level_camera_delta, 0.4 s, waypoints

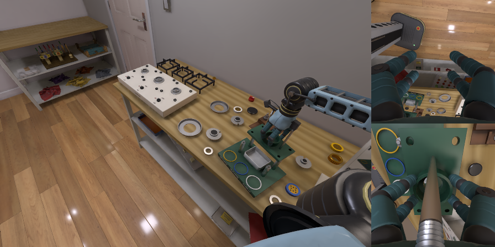R 345 503 414, -1 100 0, 88 0 48, 45, tips 19 -31 130, 19 30 131, -19 31 131, -19 -31 131. L -331 242 24, 0 100 0, -74 0 67, 49, tips 19 33 131, 19 -33 131, -19 -33 131, -19 33 131. Base. Head -29 46. Camera 669, 0 72 70, 100 0 0

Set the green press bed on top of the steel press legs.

R499499501500500500485t499513497i501475493m501474492r501526492 L499501502500500500501t500500500i500500500m500500500r500500500 B500500500 E501500
